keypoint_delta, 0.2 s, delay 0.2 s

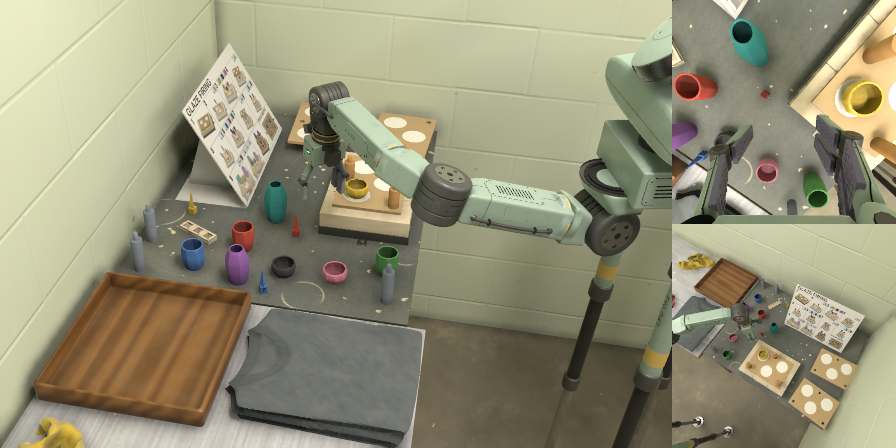R -4 1006 1521, -5 99 10, 87 0 49, 77. Base. Camera 1158, 2 59 81, 100 -3 0

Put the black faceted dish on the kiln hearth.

R435535420510502479510503478
